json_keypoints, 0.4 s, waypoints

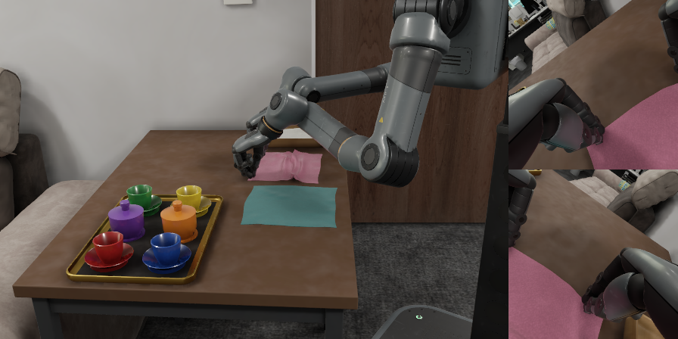R 574 83 17, -6 11 -99, 85 52 1, 0, tips 16 43 124, 24 50 125, 6 46 124, -14 43 56. L 506 220 17, 6 -10 -99, -90 -43 -1, 0, tips 16 -42 124, 24 -50 125, 6 -46 124, -13 -42 57. Base. Camera -338 1290 584, 57 -73 -38, -80 -60 -4
{"right": {"points": [580.9, 69.8, 136.1, 565.6, 77.6, 16.9, 582.7, 88.1, 17.1], "thumb": [15.9, 42.5, 123.8], "index": [23.7, 49.8, 124.7], "middle": [5.6, 45.8, 123.8], "ring": [-13.6, 43.0, 56.3]}, "left": {"points": [499.5, 232.4, 136.1, 497.3, 216.0, 16.8, 515.3, 224.7, 16.9], "thumb": [15.8, -42.3, 124.1], "index": [23.7, -49.7, 124.7], "middle": [5.6, -46.2, 123.8], "ring": [-13.5, -42.1, 57.0]}, "base": [0.0, 0.0, 0.000]}

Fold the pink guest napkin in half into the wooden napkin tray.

{"right": {"points": [596.7, 79.9, 134.0, 581.7, 87.8, 14.8, 598.7, 98.3, 15.1], "thumb": [20.1, 69.4, 111.1], "index": [22.8, 34.5, 117.3], "middle": [5.6, 34.4, 116.6], "ring": [-13.4, 43.4, 56.2]}, "left": {"points": [514.7, 241.3, 133.8, 512.5, 224.7, 14.6, 531.0, 233.7, 14.8], "thumb": [20.0, -70.6, 111.0], "index": [22.7, -34.0, 117.8], "middle": [5.6, -34.5, 117.1], "ring": [-13.4, -42.4, 56.4]}}
